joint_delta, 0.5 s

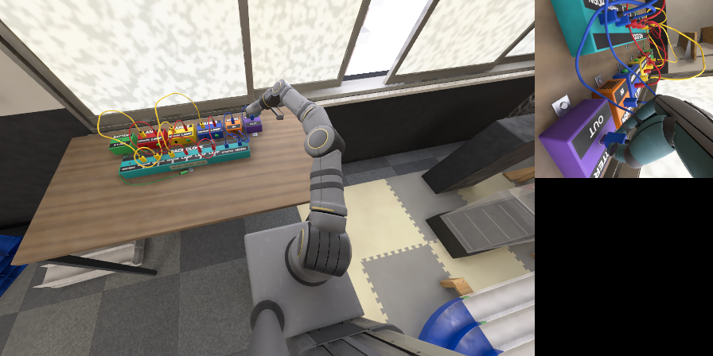R joints 25 70 54 46 -6 52 -110, 696 67 70, 54 4 -84, -3 100 3, 4, tips 13 28 104, 13 50 105, 6 38 53. Torso joints 467. Base. Camera 7 144 625, 52 -11 -85, -21 -98 0

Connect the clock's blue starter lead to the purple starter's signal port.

R521504507533512468504496t506533482i507468481m500500500 B500500500
